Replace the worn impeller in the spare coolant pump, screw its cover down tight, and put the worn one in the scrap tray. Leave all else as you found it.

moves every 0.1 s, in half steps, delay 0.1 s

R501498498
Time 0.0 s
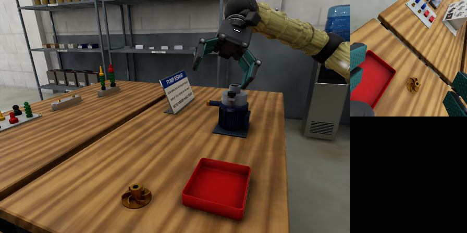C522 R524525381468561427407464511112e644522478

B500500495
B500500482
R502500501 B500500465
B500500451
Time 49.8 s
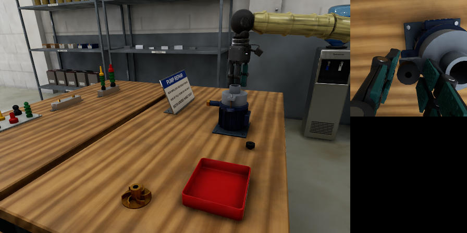C522 R560553478500600500423500436036e680508473

R499500497500600500500e499484493
R499498497502602501500
R501498498502602501500e502482492
R500496500499602502500
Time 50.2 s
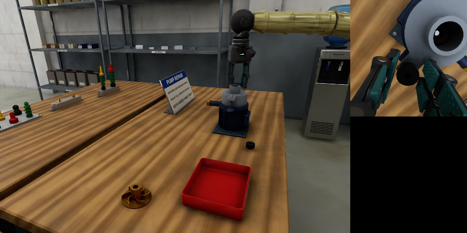C522 R560553478500600500400500508036e680505472

R500500500499602502500e502482492
R501500498500602500500
R501498498500594500500e501480489
R499498497502576501500
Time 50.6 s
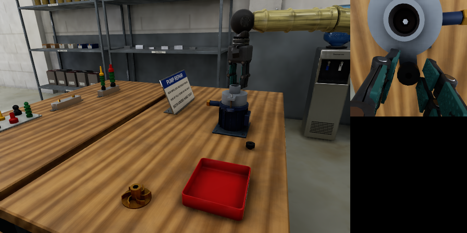C522 R560553478500600500434501575036e680500470

R500500500502550501500
R500498500500522500500
R500498500500506500500
hold
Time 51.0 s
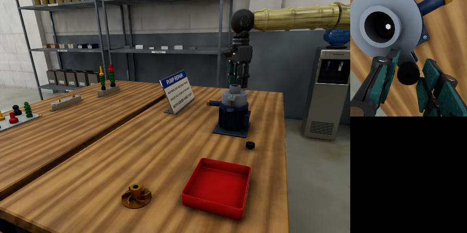C522 R560553478500600500461500592036e680497468

R499498497
R499498497
R499498497500496500485
R501500498500478500500e501512507
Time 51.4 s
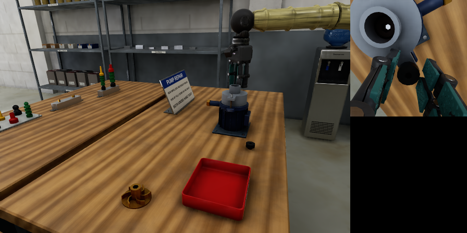C522 R560553478500600500461500592036e680497468

R500500500500454500500
R500500500500428500500e499520511
R500500500501406498500
R500498500501398498493e498522510
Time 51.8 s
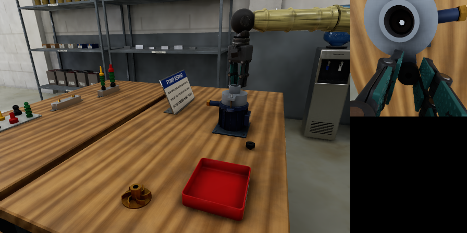C522 R560553478500600500426500568027e680500469

R500498500500398500500
R498498499498400499500e498522510
R498498499501398498500
R498498499501398498504e496518509
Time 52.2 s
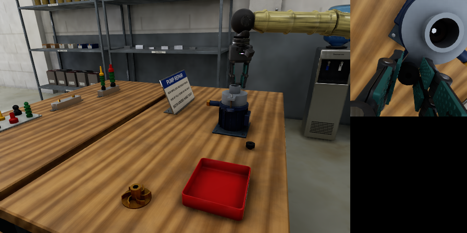C522 R560553478500600500400500497026e680505472

R498496499501398498500
R498496499501396498500e497516507
R498496499501398498500
R498496499501398498500e495514506
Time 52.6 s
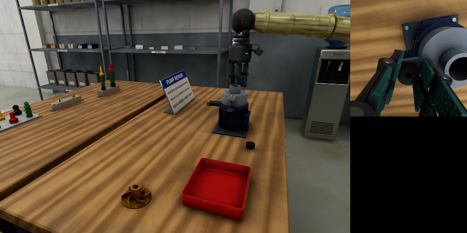C522 R560553478500600500431500428026e680509473

R496496498501398498500
R496494498500396500500e495514506
R496494498500398500500
R496494498500396500500e496514505
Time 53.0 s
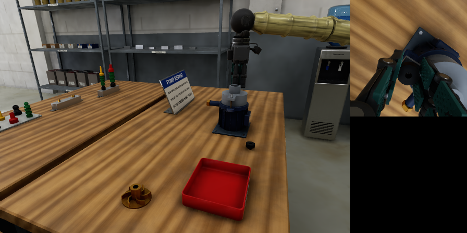C522 R560553478500600500501500400026e679512475

R497494497500396500500
R497494497500398500500
R497494497500396500500e496510505
R497492497501396498500
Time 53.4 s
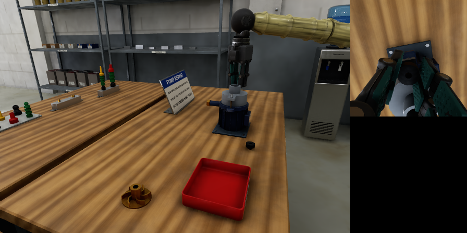C522 R560553478500600500570500429026e679514476

R497492497501396498500e493512506
R497492497500398500500e493514506
R497492497499398497500e494510504
R497496497499400497500e497510503
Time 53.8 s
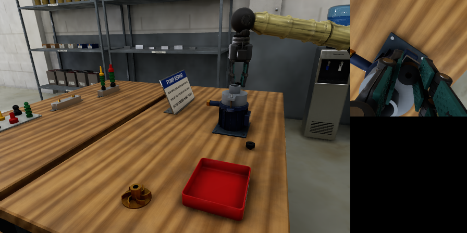C522 R560552478500600500600500500026e678517477

R497498497500398500500
R499498497500398500500
R499498497500410500500e498512504
R499498497498428499500
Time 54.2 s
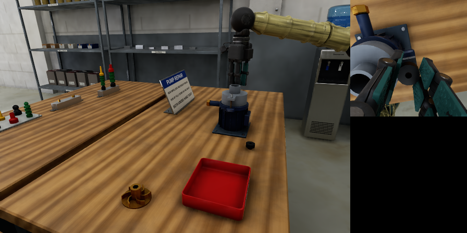C522 R560551478500600501573499569026e678519477

R499500497498452499500
hold
hold
R499496497500500500500
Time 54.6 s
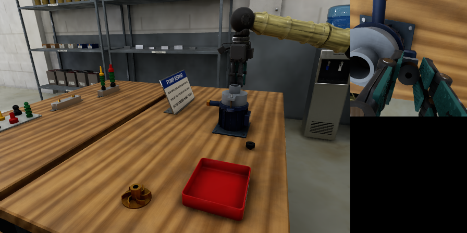C522 R560552478500600500550500587026e677520478

R499486497
R503472499
R522464506500506500500
R543466516500512500500
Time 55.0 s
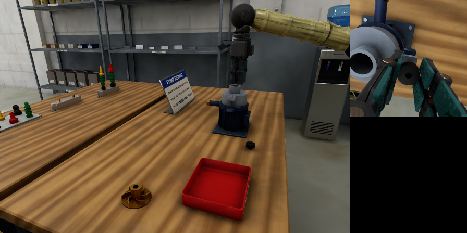C522 R561548478500600500550500586026e677519478

R564498523500518500500
R572538526500524500500e568550509
R565568526500530500500
R556586521500532500500
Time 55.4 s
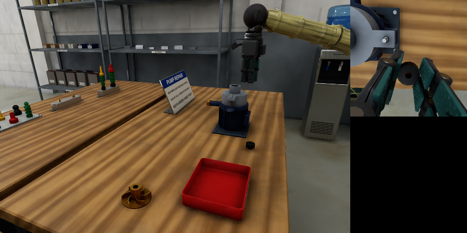C522 R575551483500600500563500577026e688524478

R546594515500532500500
R537596510500532500500
R531600510500530500500
R523598508500526500500
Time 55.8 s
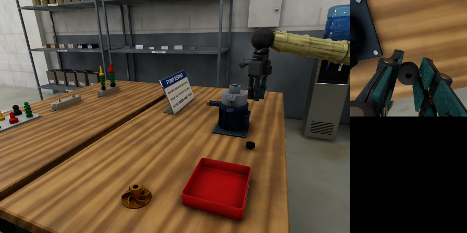C522 R584572487500600500580500559026e701536479

R515584505500520500500
R506568501500512500500
R503544499500506500500
R501526498
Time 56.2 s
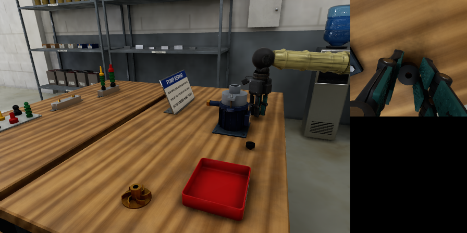C522 R587589488500600500587500548026e706542479

R501512498
hold
hold
R499500497500500500516
hold
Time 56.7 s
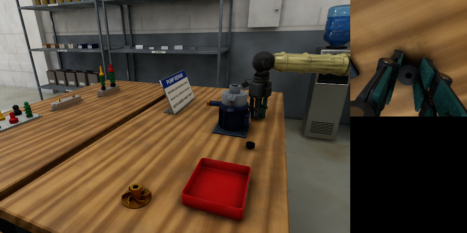C522 R587592488500600500588500548026e707543479

R500500500
hold
R500488500
R499466497e493498501
